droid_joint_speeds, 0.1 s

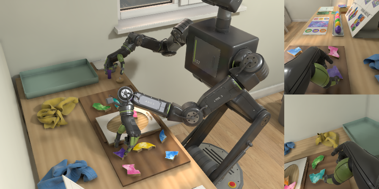R joints -24 42 36 135 60 -60 63, 397 -335 140, 44 66 -61, 83 -56 0, 41, tips 15 9 124, 15 85 125, 7 44 74, -10 40 66, -21 39 60. L joints 48 -13 -38 63 -30 -115 136, 593 79 50, 54 12 -83, 21 -98 0, 25, tips 15 -19 125, 15 -74 126, 6 -43 74, -10 -40 66, -22 -39 60. Torso joints 348. Base. Camera 1010 866 953, -45 -68 -58, -84 55 0

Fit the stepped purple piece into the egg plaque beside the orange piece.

[0.00, 0.00, 0.00, 0.00, 0.00, 0.00, 0.00, 0.58, 0.000, 0.000, 0.000, 0.000, 0.000, 0.000, 0.000, 0.000, 0.000, 0.000, 0.000, 0.000, 0.000, 0.000, 0.000, 0.03, 0.10, -0.26, -0.11, 0.32, 0.05, 0.26, 0.75, 0.000, 0.000, 0.000, 0.000, 0.000, 0.000, 0.000, 0.000, 0.000, 0.000, 0.000, 0.000, 0.000, 0.000, 0.000, -0.002, 0.000, 0.000, 0.00]
